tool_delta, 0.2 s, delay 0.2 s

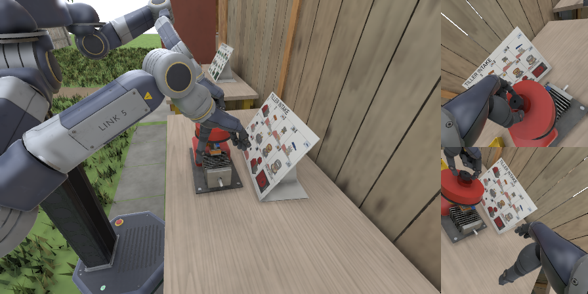R 1 285 407, 0 100 1, 80 0 60, 96, tips 15 -12 123, 21 106 124, 4 107 126, -13 107 122, -28 105 102. L -24 325 710, 0 100 0, -100 0 7, 23, tips 16 -21 124, 16 -75 125, 6 -44 69, -9 -40 61, -21 -40 55. Base. Camera 606, 1 56 83, 100 -1 0

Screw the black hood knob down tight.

R500500500t501500500i500500501m500501499r500500500l500500500 L500499500500500398503t499503500i500500500m500500505r500500504l500500504 B500500500
